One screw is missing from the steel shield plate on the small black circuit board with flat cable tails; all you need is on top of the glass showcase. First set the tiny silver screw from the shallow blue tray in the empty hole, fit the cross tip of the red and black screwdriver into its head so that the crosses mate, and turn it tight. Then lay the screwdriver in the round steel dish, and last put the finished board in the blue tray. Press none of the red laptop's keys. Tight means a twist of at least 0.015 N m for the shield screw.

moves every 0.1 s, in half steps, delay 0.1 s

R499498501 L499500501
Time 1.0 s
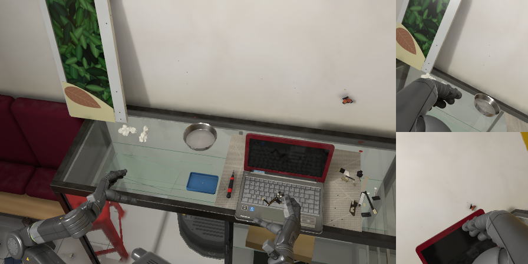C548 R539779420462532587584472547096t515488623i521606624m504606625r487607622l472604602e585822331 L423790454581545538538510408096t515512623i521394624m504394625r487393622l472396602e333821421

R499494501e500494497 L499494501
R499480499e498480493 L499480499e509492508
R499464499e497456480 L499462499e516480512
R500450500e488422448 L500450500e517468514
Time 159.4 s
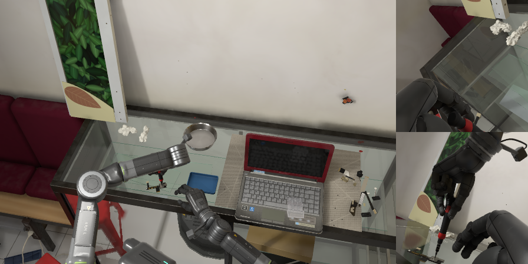C548 R462842475438557554488426566020t515529625i524564626m506564625r490540566l479539560e553849383 L443827495497600507589506454007t515465624i526441626m506444625r490457556l478458551e398772441

hold
hold
L500498497
L501498496t507480493i494518493
L501500496
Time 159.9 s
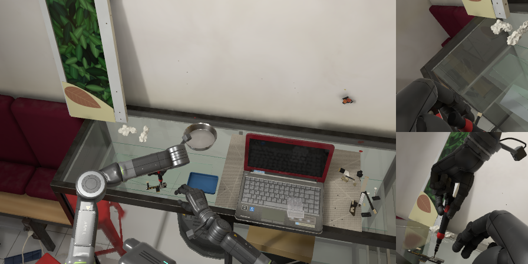C548 R462842475438557554488426566020t515529625i524564626m506564625r490540566l479539560e553849383 L442827494497600507589505454007t515465624i526441626m506444625r490457556l478458551e398772441

hold
hold
Lt503481493i497519493
hold
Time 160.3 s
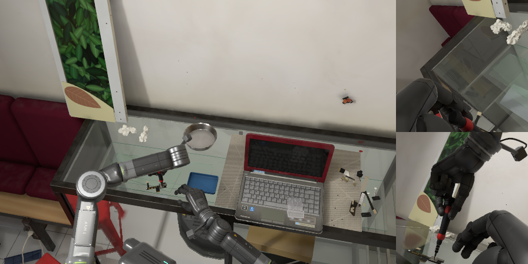C548 R462842475438557554488426566020t515529625i524564626m506564625r490540566l479539560e553849383 L443827494497600507589505454008t519465624i523439627m506445624r490457556l478458551e398772441

hold
L499496499
L499492499t502481493i496520492
L494492500
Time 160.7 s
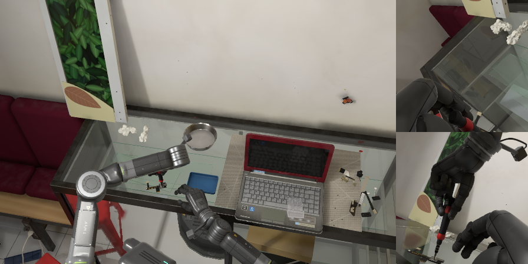C548 R462842475438557554488426566020t515529625i524564626m506564625r490540566l479539560e553849383 L443827494497600507589505454008t518465624i524439627m506445624r490457556l478458551e398772441

L493496502
L493498502t501481493i497519493
Lt500484495i498517494m500501500
Lt500487496i498515495m500499500
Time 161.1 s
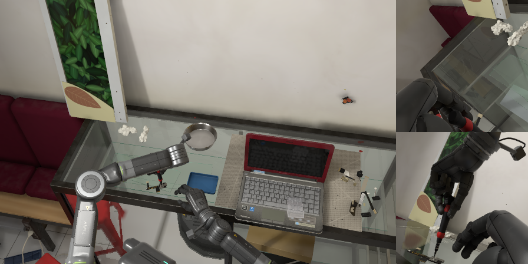C548 R462842475438557554488426566020t515529625i524564626m506564625r490540566l479539560e553849383 L442826495497600507589505454008t518465624i524439627m506445624r490457556l478458551e397772441

Lt500487496i496517494
Lm500501499
L500498497t503486496m500502499
hold
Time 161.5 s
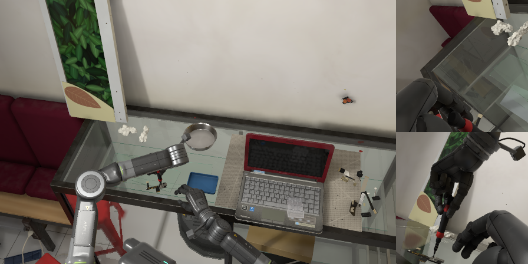C548 R462842475438557554488426566020t515529625i524564626m506564625r490540566l479539560e553849383 L442826495497600507589505454008t515465625i524440627m506444625r490457556l478458551e397772441

L501500496
L500502497
L500502497
hold
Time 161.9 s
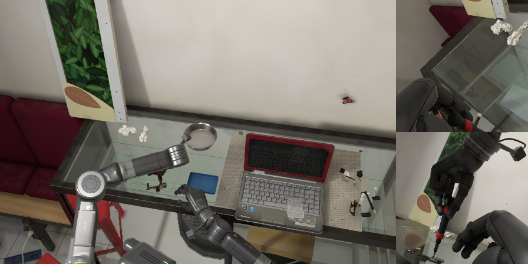C548 R462842475438557554488426566020t515529625i524564626m506564625r490540566l479539560e553849383 L442827495497600507589505454009t515466625i523440627m506444625r490457556l478458551e397772441

hold
Lt502486495i498516494
L499500499
hold
L500500497
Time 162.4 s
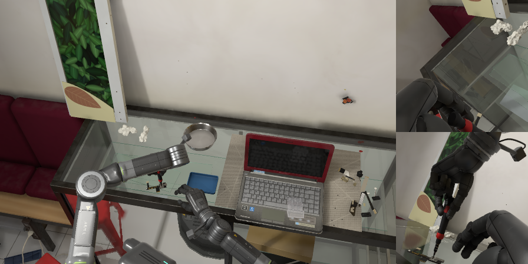C548 R462842475438557554488426566020t515529625i524564626m506564625r490540566l479539560e553849383 L442827495497600507589506454008t515465624i525441626m506444625r490457556l478458551e397773441

hold
Le503494497
L499498499t504485495i496516494
hold
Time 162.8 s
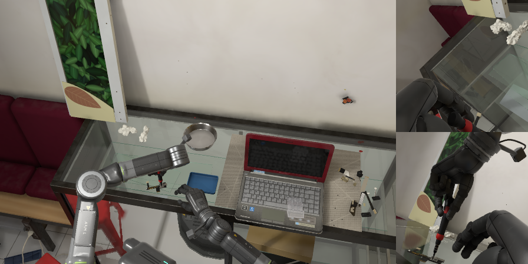C548 R462842475438557554488426566020t515529625i524564626m506564625r490540566l479539560e553849383 L442827495497600507589505454008t514465624i525441626m506444625r490457556l478458551e398772441

Lt504484495i495516494
L497496497t505483494m500503499
L497492497i495516493
L499490499i496517493
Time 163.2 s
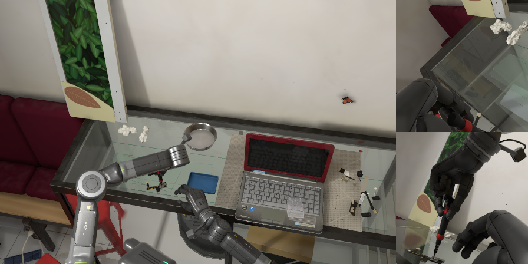C548 R462842475438557554488426566020t515529625i524564626m506564625r490540566l479539560e553849383 L442827495497600507589505454008t514465624i524441627m506444625r490457556l478458551e398772441

L503492500t505482494
L503496500
Li496518493
Lt505481494
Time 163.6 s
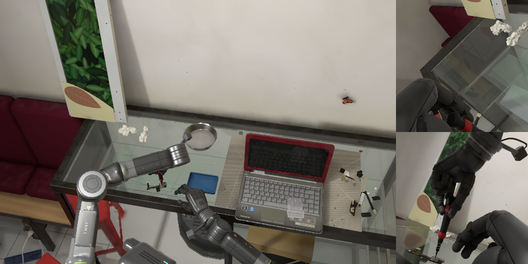C548 R462842475438557554488426566020t515529625i524564626m506564625r490540566l479539560e553849383 L443826495497600507589505454008t514466624i524441626m506444625r490457556l478458551e398772441

Lt505480493m500503499
hold
hold
hold
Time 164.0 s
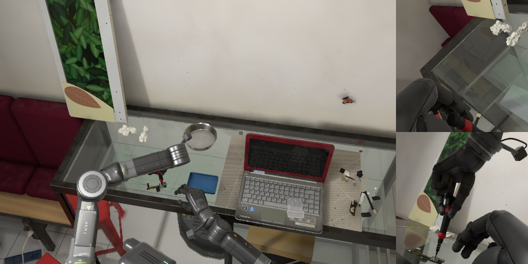C548 R462842475438557554488426566020t515529625i524564626m506564625r490540566l479539560e553849383 L443826495497600507589505454008t515465624i524441627m506444625r490457556l478458551e398772441

hold
L499496499
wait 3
L497498494
L496500493
hold
hold
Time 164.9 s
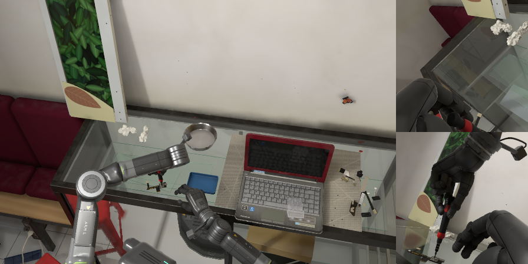C548 R462842475438557554488426566020t515529625i524564626m506564625r490540566l479539560e553849383 L442826494497600507589506454008t515465624i524441627m506444625r490457556l478458551e398771441

hold
L499500499
L499502499
hold
hold
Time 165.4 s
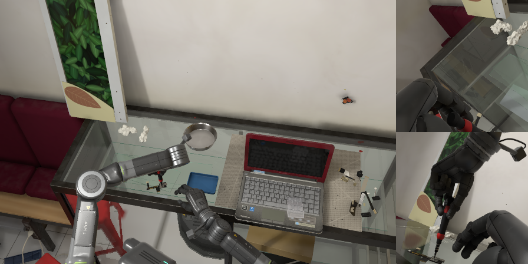C548 R462842475438557554488426566020t515529625i524564626m506564625r490540566l479539560e553849383 L442827495497600507589506454008t515465624i524441627m506444625r490457556l478458551e398772441

L499500499500518500500
L499500499501536499500
L497500497503546500500
L497498497503544500500
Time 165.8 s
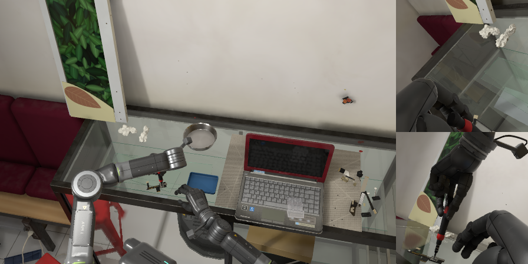C548 R462842475438557554488426566020t515529625i524564626m506564625r490540566l479539560e553849383 L443827495499600508580505441008t515465624i524441627m506444625r490457556l478458551e394771441

L497498497501544501500
L499498499501546501500e457492493
L499498499500546500500
L497496497500544500500
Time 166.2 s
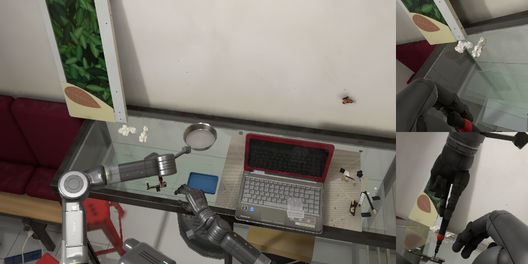C548 R462842475438557554488426566020t515529625i524564626m506564625r490540566l479539560e553849383 L442827495500600509561507421008t515465624i524441627m506444625r490457556l478458551e385770440

L497498497500544500500
L499498499500546500500
L499498499500546500500
L500498497500542500500e460504490
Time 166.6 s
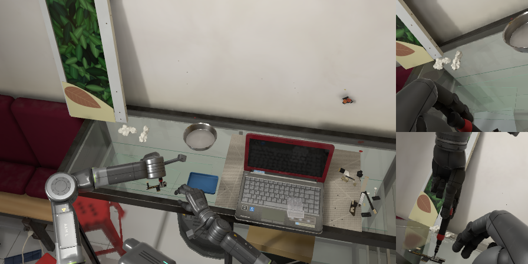C548 R462842475438557554488426566020t515529625i524564626m506564625r490540566l479539560e553849384 L442827495503600508529507404008t515465624i524441627m506444625r490457556l478458551e375771438

L500498497501526499500
hold
hold
L500496497500500500500
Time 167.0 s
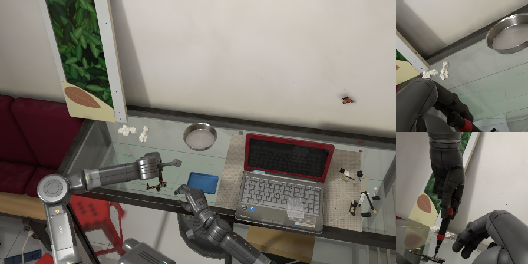C548 R462842475438557554488426566020t515529625i524564626m506564625r490540566l479539560e553849384 L442827495505600508513507401008t515465624i524441627m506444625r490457556l478458551e370771437

hold
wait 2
L499492499499500499500
L497486500
L497486500500500497500
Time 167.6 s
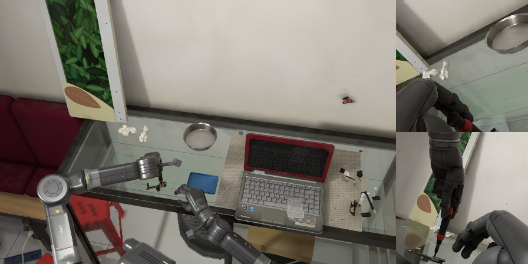C548 R462842475438557554488426566020t515529625i524564626m506564625r490540566l479539560e553849384 L442827495505600507513507401008t515465624i524441627m506444625r490457556l478458551e369771436

L499494499500496497500
L500498497500478500500t504481493
L500498497500458500500
L503498497500436500500
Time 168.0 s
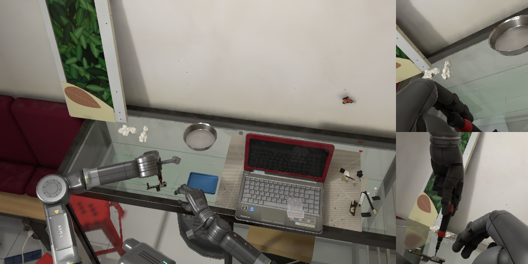C548 R462842475438557554488426566020t515529625i524564626m506564625r490540566l479539560e553849384 L442826495506600507516506401008t515465624i524441627m506444625r490457556l478458551e370771437

L504498498500422500500e585488514
L506498497499414501500
L504498498500412503500
L503500497500412500500
